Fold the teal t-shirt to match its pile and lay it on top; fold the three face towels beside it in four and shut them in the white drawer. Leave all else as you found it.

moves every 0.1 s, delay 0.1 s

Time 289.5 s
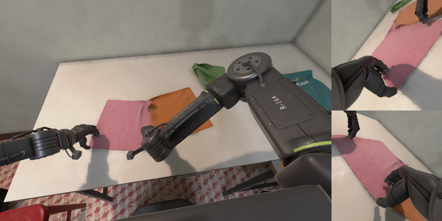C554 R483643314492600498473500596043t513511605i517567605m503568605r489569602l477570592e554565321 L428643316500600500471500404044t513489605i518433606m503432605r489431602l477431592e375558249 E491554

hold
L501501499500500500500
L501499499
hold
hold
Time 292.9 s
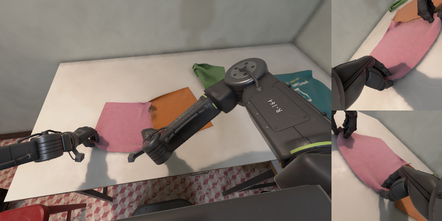C554 R483646314492600498473500596007t513529605i518547606m504550605r489545602l477548592e554568321 L428646316500600501470501405007t513470605i518451606m503451605r489452602l477449592e375561251 E491554

Rt499505500i500492498m499496501r500495500l500494500 Lt500492499i500502499m500506500r500505500l500506500
Rt499503499i499497499m500495500 Lt500496498m500506499r500505500l500506500
Rm500497500 Lt501488497i499508498m500503499r500506500l500506499
Rt501518495i498491497m500497499 Lt502477492i499514496m500505497
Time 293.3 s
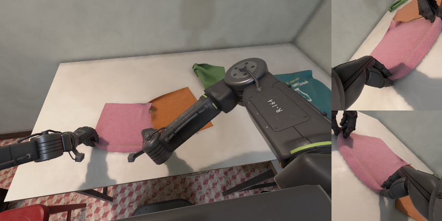C554 R483646314492600498473500596003t513530606i519544606m503546605r489540603l477541592e554568321 L428646316500600501470501405004t512470606i518452606m503455606r489458602l477456592e375561251 E491554

Rt503530488i499486494m500495497 Lt504466484i498519492m500508495
Rt504537481i498481491m501493496 Lt504464481i498520490m501509495
Rm501492496
Rt505536481 L500502499m501510495
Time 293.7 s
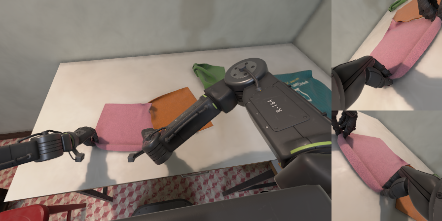C554 R483646314492600498473500596001t512531606i515543606m503545605r489539603l477540592e554568321 L428646316500600501470501405000t512467605i519454606m503454606r489462602l477460591e375561251 E491554

R501502499
hold
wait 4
R501496502 L499495502
R502488504 L499488505500499500500
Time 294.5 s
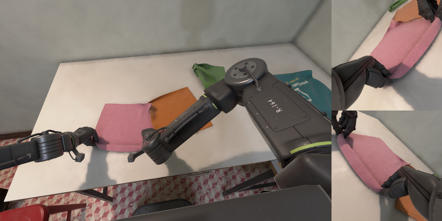C554 R483646314492600498473500596000t514532606i518544606m504546605r489539603l477540592e553568321 L428646316500600500470500405000t512466605i518454606m503454606r489462602l477460591e375561251 E491554

R502477509501499501500 L500476509501498500500
R502468512502498501500e510475504 L501467512502498500500
R503463515503498502500e512470504 L502462515503498500500
R503462518503498502500 L502462517503498499500
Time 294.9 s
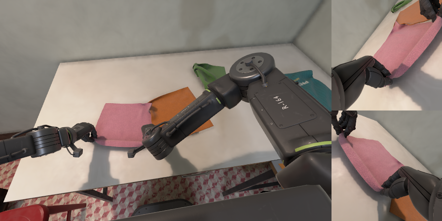C554 R483640316492600498472499596000t514532606i518544606m504546605r489538603l477540592e556563321 L428640318500600501472501404000t512466605i517453606m503454606r489462602l477460591e375558250 E491554

R502463520503498502500 L502463519503497499500
R502464522503498502500 L502463519503497499500
R502465523503497502500 L502465519503497499500
R503466525503497502500e518473498 L502465519503497498500
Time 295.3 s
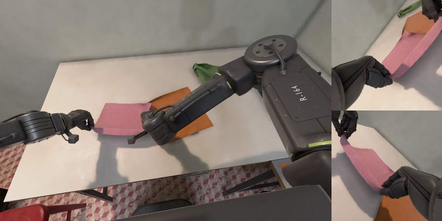C554 R483627323489599502470495595000t514532606i518544606m504546605r489538603l477540592e561554322 L429627324501600504475505403000t512466605i517453606m503454606r489462602l477460591e375554250 E491554

R503466526503496503500e518473497 L502467519504496498500
R503467528504496503500 L502468519504496498500
R503469529504496503500 L502469518504496498500
R503470529503496503500 L502470518504496497500
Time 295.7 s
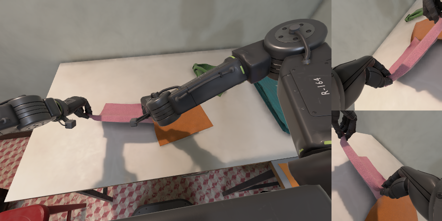C554 R484617332487599505466491594000t514532606i519544606m504546605r489538603l477540592e567546321 L429617331503600508479509403000t512466605i517453606m503454606r489462602l477460591e375551252 E491554

R503470530503496503500 L502470518504496497500
R503470530503495503500 L503470518504496497500
R503471531504495503500e511486494 L503470519504496498500
R503471531504495504500e511485494 L503471519504496498500e505490510
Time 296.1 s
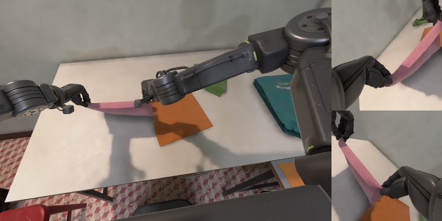C554 R484608343483598507461487591000t514532606i519544606m504546605r489538603l477540592e572541319 L430607338506599513484514402000t512466605i517453606m503454606r489462602l477460591e376549253 E491554

R502472532503495504500e509486494 L504472518504496498500
R503473532503494504500e507487495 L504473517504496498500
R503474533503494504500 L505474517504495498500
R503475534504493504500 L505475517504495498500
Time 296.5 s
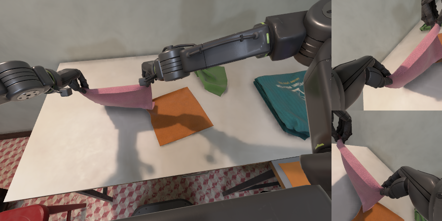C554 R485597354479597509456482588000t514532606i519544606m504546605r489538603l477540592e575534317 L431597345508598517489518402000t512466605i517453606m503454606r489462602l477460591e377545257 E491554

R503476535503493504500 L506476516504495499500
R502477534503493503500 L506477515504496499500
R502480529503494503500 L506480513504496499500
R501484523 L505485510503497499500
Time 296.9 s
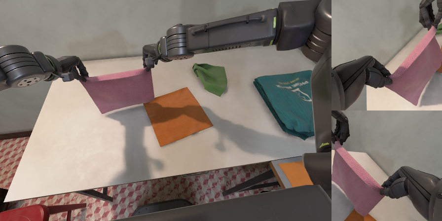C554 R485589366474596510450477584000t514532606i519544606m504546605r489538603l477540592e576531316 L432589351509597522494522403000t512466605i517453606m503454606r489462602l477460591e379542260 E491554

R501490514502498502500
L502495502
hold
hold
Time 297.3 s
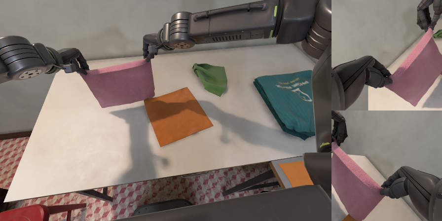C554 R485585372472595512448475581000t514532606i519544606m504546605r489538603l477540592e575530316 L433585353509597525497525403000t512466605i517453606m503454606r489462602l477460591e380541262 E491554

hold
hold
hold
R501500498
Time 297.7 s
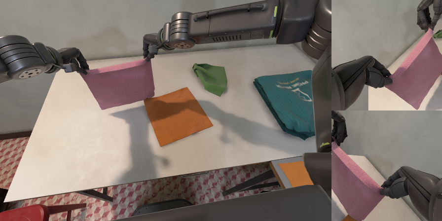C554 R485585372471595512448474581000t514532606i519544606m504546605r489538603l477540592e575530316 L433585354509597525497525403000t512466605i517453606m503454606r489462602l477460591e380541262 E491554

hold
R501500498
hold
hold
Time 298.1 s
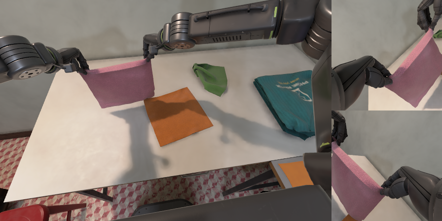C554 R485586372471595512448474581000t514532606i519544606m504546605r489538603l477540592e576530316 L433585354509597525497525403000t512466605i517453606m503454606r489462602l477460591e380541262 E491554

hold
hold
hold
hold
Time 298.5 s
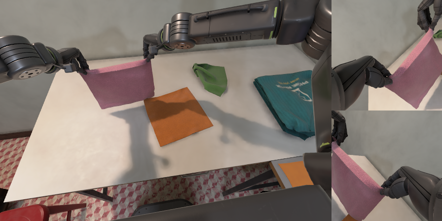C554 R485586372471595512448474581000t514532606i519544606m504546605r489538603l477540592e576530316 L433585354509597525497525403000t512466605i517453606m503454606r489462602l477460591e380541262 E491554

hold
R500502502 L500503502501500500500
R498506507501500501500 L499507507502499500500
R496511513503500502500e491510505 L497512513503499499500
R494515518504500502500 L496515518504499499500
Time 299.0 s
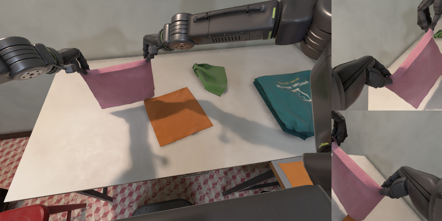C554 R485586373471595512448474581000t514532606i519544606m504546605r489538603l477540592e575531316 L433586355509596525497526403000t512466605i517453606m503454606r489462602l477460591e380542263 E491554

R494517521505501502500 L495517520505499500500
R493518522505501503500 L495518521506499500500
R494518522506501504500 L494518521506499500500e507511514
R494518522507500505500 L494518522506499500500e508510515
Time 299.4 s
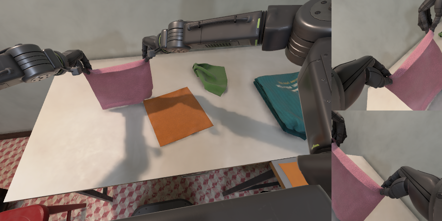C554 R482592380469594517449469580000t514532606i519544606m504546605r489538603l477540592e571536318 L431592361509595530499531405000t512466605i517453606m503454606r489462602l477460591e381545266 E491554

R495519522508500505500 L494518522506499500500
R495519522508499505500 L494518522506499500500
R495519521508499505500 L494518522506499500500
R494519521508499505500 L494518522506499500500
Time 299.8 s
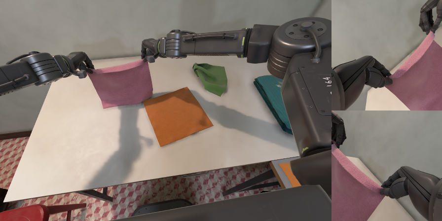C554 R480598388464590524451460577000t514533605i519544606m504546605r489538603l477540592e568547320 L429598369509593536500537407000t512466605i517453606m503454606r489462602l477460591e384549270 E491554

R495519521508499506500 L494519522506499500500
R495520521508499506500 L494519522506499500500
R495520521508499505500 L494519521506499500500
R495520521507500505500 L494519521507499500500
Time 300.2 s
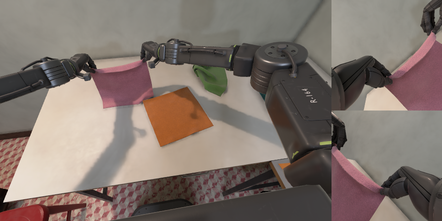C554 R477604396458585531452450572000t514533605i519544606m504546605r489538603l477540592e564559321 L427605378509590542500542409000t512466605i517453607m503454606r489462602l477460591e386555274 E491554

R495521521507500504500 L494519520507498500500
R495521521507500504500 L494520520507498500500
R495521521507500504500 L494521520507498501500i498522490
R495521520506500504500 L495521520507498501500
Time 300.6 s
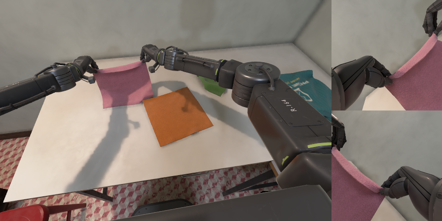C554 R475611404454581537454443568000t514533605i519544606m504546605r489538603l477540592e556570319 L425611385508587549502549413000t512466605i517453607m503454606r489462602l477460591e390563278 E491554

R495519517505500504500 L496518516506498501500
R497514511504500503500 L497513512505499500500
L498507506
R501501499 L499503502
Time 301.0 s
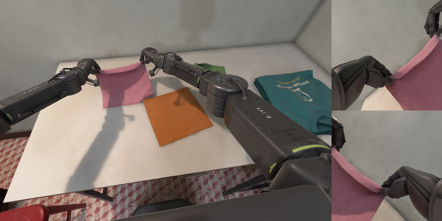C554 R473618411450576541456437564000t514533605i519544606m504546605r489538603l477540592e539576316 L423618392507583555503555416000t512466605i519453607m503454606r489462602l477460591e395572280 E491554

hold
hold
hold
hold
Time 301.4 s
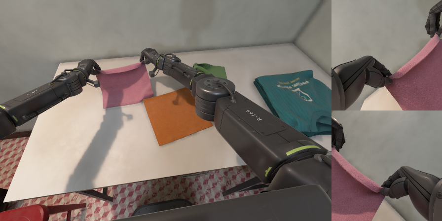C554 R473619412450575542457436563000t514533605i519544606m504546605r489538603l477540592e533577315 L422619393507583556503556417000t512466605i519453607m503454606r489462602l477460591e396574280 E491554

hold
R502500494499500499500 L502502496499500500500
R503504490497501497500 L503505493497500500500
R505510484494502495500 L505511488494500501500
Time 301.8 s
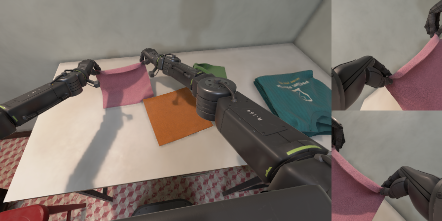C554 R473619411451576542456437564000t514533605i519544606m504546605r489538603l477540592e534577315 L423619392507583555503555417000t512466605i519453607m503454606r489462602l477460591e396574280 E491554

R506514480492502494500 L506514485491500501500e499488505
R507516478491502493500 L506517483490500501500e499486505
R506517477491502492500 L505518482489500501500e500487506
R506519477491503492500 L505519482489500501500
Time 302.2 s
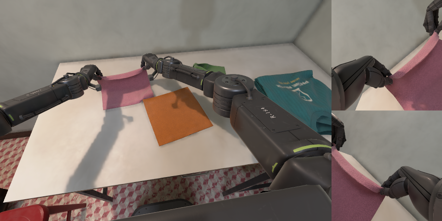C554 R474624405457583536454446570000t514533605i519544606m504546605r489538603l477540592e545577317 L424625387506588547503547412000t512466605i519454607m503454606r489462602l477460591e395571280 E491554

R506519477491503492500 L506519482489500501500
R506519478490502492500 L506519482490500500500
R506518478490502492500 L506518483490500500500
R506519478490502492500 L506519482490500500500
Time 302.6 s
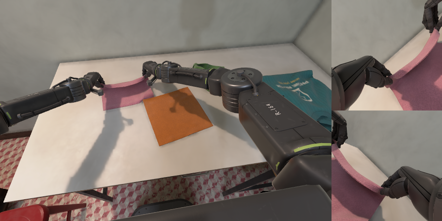C554 R476631398466590528452458577000t514533605i519544606m504546605r489538603l477540592e550573318 L426632381506593536503536407000t512466605i519454607m503454606r489462602l477460591e395569281 E491554

R506519478491502492500 L506519482490500501500
R506519479491502492500 L506518482490500501500
R506518479491502493500 L506518483490500501500
R506515482492502494500e496494501 L506515486491500501500
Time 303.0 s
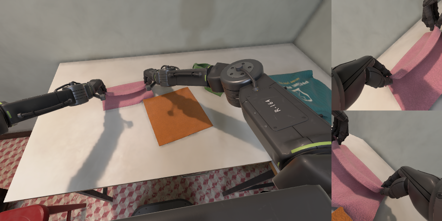C554 R478638391475595519451471582000t514533605i519544606m504546605r489538603l477540592e550568320 L427638375505597525502525403000t512466605i519454606m503454606r489462602l477460591e395567282 E491554

R505512485494501495500 L505512489493500500500
R503507490 L503506493496500500500
L501503495
hold
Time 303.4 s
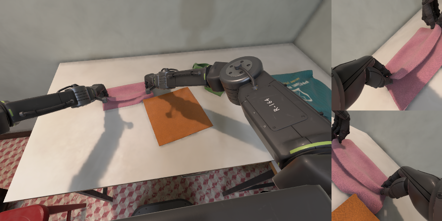C554 R480642387480597513451479584000t514533605i519544606m504546605r489538603l477540592e550567320 L428642372505598518502518402000t512466605i519454606m503454606r489462602l477460591e396567283 E491554

hold
hold
L501499499
hold
hold
R501498497
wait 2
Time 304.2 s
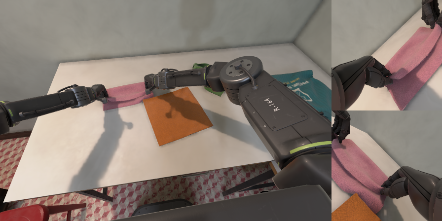C554 R480642387481597513450479584000t514533605i519544606m504546605r489538603l477540592e550567320 L428643372505598518502518402000t512466605i519454606m503454606r489462602l477460591e396567283 E491554

hold
hold
R502500496499501500500 L502500496499500500500e502496503
R503500493498501499500 L503500492498500500500
R504500490 L505500490
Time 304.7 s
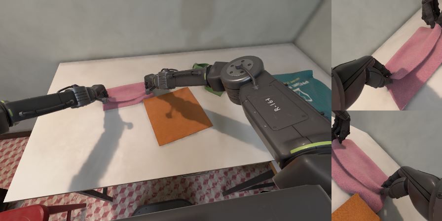C554 R480642386481597512451479585000t514533605i519544606m504546605r489538603l477540592e550566320 L429643371505598517502517402000t512466605i519454606m503454606r489462602l477460591e396566283 E491554

R505501489498500499500 L505500489498500500500
R505501489498500499500 L505501489498500500500
R504501490 L504501490497501500500
R503500492 L503500493
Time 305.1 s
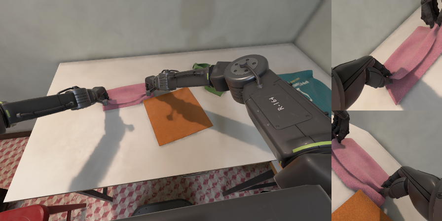C554 R481643383482598510451482585000t514533605i519544606m504546605r489538603l477540592e553566320 L430643368505599515502515401000t512466605i519454606m503454606r489462602l477460591e394565282 E491554

R502500495499500500500
hold
hold
hold
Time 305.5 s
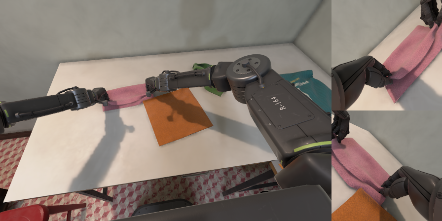C554 R481643382482598509451483585000t514533605i519544606m504546605r489538603l477540592e554566320 L430643367505599514501513401000t512466605i519454606m503454606r489462602l477460591e394565282 E491554

hold
R502496497t503530485i497483493m500494497r500502500l499502500 L500497497501499501500t504471485i497517493m501507496r500497500l499498501
R503492496501500500500t500510494i499499498m500505499r499512501l497513502 L499494496t502490495i499502498m501496499r499488502l497489502
R506487495t499486499i500517500m500513500r499523501l498523501 L498490496t500515500i499486500m500482500r499477501l499475501
R508484494t498477500i499520500m500517501r500527501l501524500 L497486497500500500500t499523500i498479499m500480500r499476501l501475500
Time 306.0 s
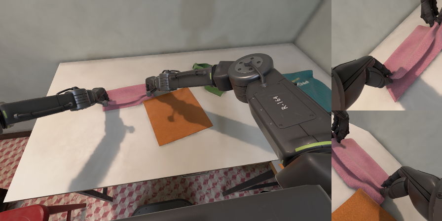C554 R482642382482598510451483585001t513533604i519546606m504549604r489545603l475548593e555565320 L430642366504599514502514401002t513466605i520453606m504451606r489455603l475453593e394565281 E491554

R510482493t499475500i498518499m500514501r501517499 L496484498500501500500t500525499i498479498m500484499r501485499
R510482493t500487500i499511499m500511500r501509498l502508498 L496484499500502500500t500513499i499489499m500493499r502493499l502492499
R512482494l501504499 L496484499500502500500r501495499l501497499
R513482495m500503500 L495484498500503500500
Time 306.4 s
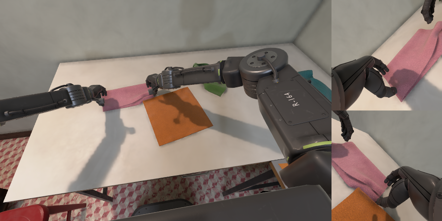C554 R485636380482598510451482585043t512510604i517567605m504566605r489567602l477568592e560562321 L428637366505599514501514401045t513489604i518432605m503432605r489435603l477431592e392562280 E491554

R514482495t500501500 L495484499500504500500
R515482496 L496484499500505500500t500499500
R516483496 L496484499500506500500e499483501
R517484497 L496485499500507500500
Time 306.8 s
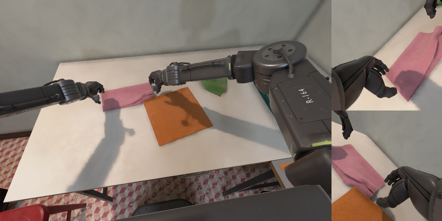C554 R489630379482598510451482585044t513511605i518568605m504568605r489568602l477570592e566557320 L427632366505599514496514401045t513489604i518432605m503432605r489432603l477431592e390558279 E491554

R516487498 L496487500500506500500
R513489498 L497490500500505500500
R508493499 L498493500
hold
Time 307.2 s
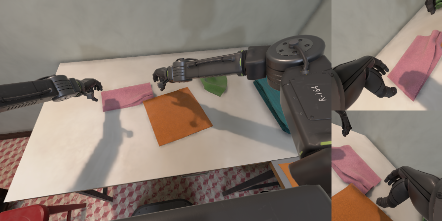C554 R494626378482598510451482585044t513511605i518568605m504568605r489568602l477570592e571554320 L425629366506599514490514402044t513489604i518432605m503432605r489432603l477431592e389553278 E491554

hold
hold
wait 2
R505499496 L501500499499504501500t500499500r500501500
R510499492499499499500e506494499 L501500500498507502500i500501500m500501500e506494507
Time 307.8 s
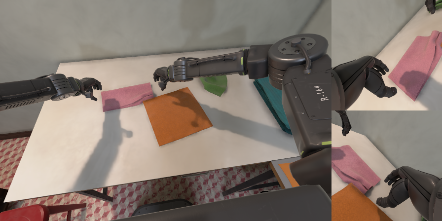C554 R495626378482598510451482585044t513511605i518568605m504568605r489568602l477570592e572553319 L425628366506599513489514402044t513489604i518432605m503432605r489432603l477431592e389552278 E491554

R516498487e513491497 L501500501497512504500e509491510
R521497483498498499500 L502499501497516505500i500501500
R525497480498498499500 L502499502498518506500e511492512
R527498479498498499500 L502499503498518506500e506504506
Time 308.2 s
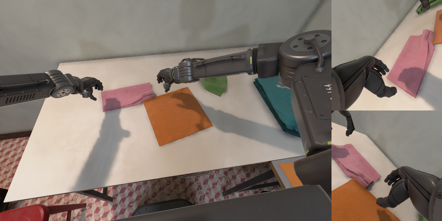C554 R500625374483598509450484585044t513511605i518568605m504568605r489568602l477570592e576550318 L425629366504600509474510404043t513488604i518433605m503433605r489432603l477431592e392549281 E491554

R528498478498498499500 L502500503498519506500
R529498478498498499500 L502501502498519505500
R530499477497498498500 L502502501499520505500l500501500
R530499477 L503503501500520505500
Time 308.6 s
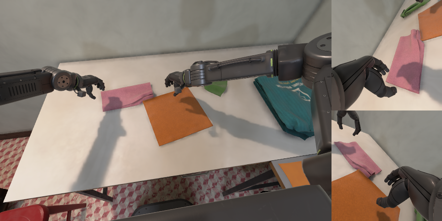C554 R509624367484599506448486584044t513511605i518568605m504568605r489568602l477570592e586548314 L425629368499600506453505412043t513488604i518433605m503433605r489432603l477431592e393551282 E491554

R531499477497499498500 L503504501500519505500
R531499476497499498500 L503504501500519504500
R532499476497499498500e527499481 L502504501501519504500
R532499475497499498500e529504478 L502505501502519504500
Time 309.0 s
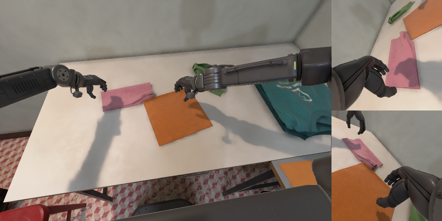C554 R520624360486599503446490584044t513511605i518568605m504568605r489568602l477570592e595546309 L426630369495600507435502424043t513488604i518433605m503433605r489432603l477431592e394558283 E491554

R533500475497499498500e532506474 L502505501502519504500
R533500474497499498500e530507473 L502506501502518503500
R534502474497500498500e528508472 L502508501502518502500
R534506474497500498500e526508472 L502513501503518502500
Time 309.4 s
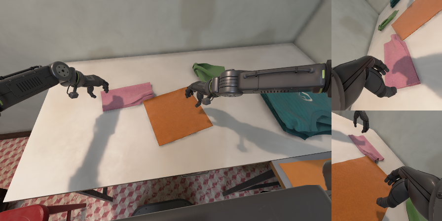C554 R531624351488599500445493583044t513511605i518568605m504568605r489568602l477570592e606548300 L426632370493599510420500440043t513488604i518433605m503433605r489432603l477431592e396563284 E491554

R536515474497500497500 L502520501503518502500
R536523474497500497500 L502526500503517502500
R532525476497500497500e516512476 L502527500502515501500
R525521481e512511481 L502522500502511501500
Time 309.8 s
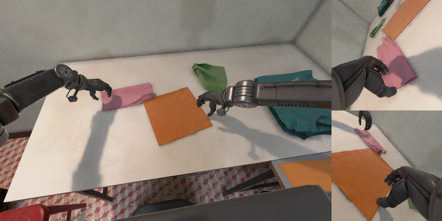C554 R543630343491600497445498584044t513511605i518568605m504568605r489568602l477570592e615551290 L427639371493599514409500458043t513488604i518433605m503433605r489432603l477431592e401569287 E491554

R515513488498500498500 L501514499501507500500
L501506499501503500500
hold
hold
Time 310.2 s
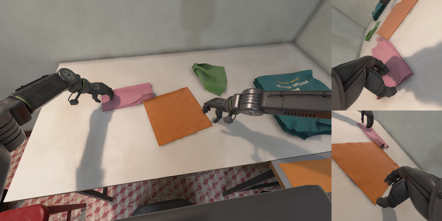C554 R548634339493600495445500584044t513511605i518568605m504568605r489568602l477570592e618554285 L427644371495599516406500466043t513488604i518433605m503433605r489432603l477431592e406574289 E491554

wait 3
L499499498
R499499500 L498499499
hold
hold
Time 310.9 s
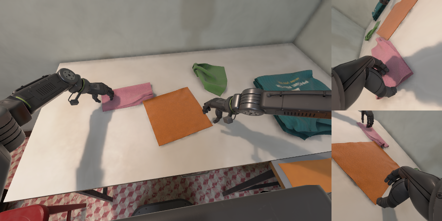C554 R548634339493600495445501584044t513511605i518568605m504568605r489568602l477570592e618554285 L427644371494599516406500466043t513488604i518433605m503433605r489432603l477431592e406574289 E491554

hold
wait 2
L500501498
L500502499
L500503499
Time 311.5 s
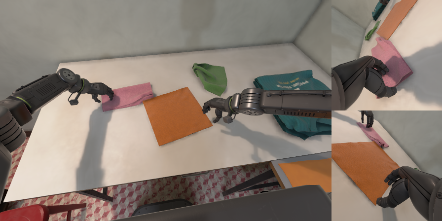C554 R548634339493600495445501584044t513511605i518568605m504568605r489568602l477570592e618553285 L427645371494599516406500466043t513488604i518433605m503433605r489432603l477431592e406574289 E491554

L500503499
L500503499
L500502499
L499502499
